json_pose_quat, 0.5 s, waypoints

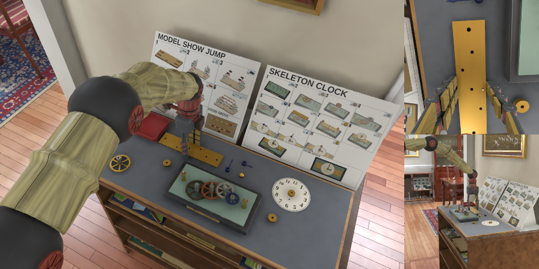R 782 91 35, 1 0 -100, -100 2 -1, 53. Base. Camera 200 -225 895, 58 27 -77, 44 -90 1
{"arm": {"position": [0.782, 0.091, 0.035], "rotation": [0.004, -0.699, 0.715, -0.004], "gripper": 0.053}, "base": [0.000, 0.000, 0.000]}

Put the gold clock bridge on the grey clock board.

{"arm": {"position": [0.782, 0.091, 0.033], "rotation": [0.001, -0.699, 0.715, -0.003], "gripper": 0.068}}
